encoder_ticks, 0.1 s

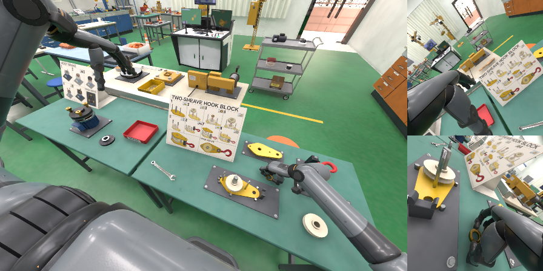R joints 23 46 -42 98 66 -50 -27, 546 -151 779, 0 1 -100, 49 87 1, 15, tips 17 24 108, 26 67 109, 6 44 72, -13 40 64. L joints -16 79 59 124 91 -97 22, 404 451 1247, 0 0 -100, -100 0 0, 96, tips 17 13 122, 29 -106 123, 6 -107 125, -18 -107 121. Torso joints 682. Base. Camera 123 32 1436, 63 27 -73, 40 -92 0
2307,2570,1574,3160,2794,1476,1741,15,17,24,108,26,67,109,6,44,72,-13,40,64,1862,2952,2717,3461,3084,945,2301,96,17,13,122,29,-106,123,6,-107,125,-18,-107,121,682,0,0,2048

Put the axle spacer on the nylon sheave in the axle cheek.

2307,2568,1574,3158,2795,1477,1739,11,17,26,107,26,63,108,6,44,69,-13,40,61,1863,2953,2715,3460,3084,946,2302,96,17,13,122,29,-106,123,6,-107,125,-18,-107,121,682,0,0,2048
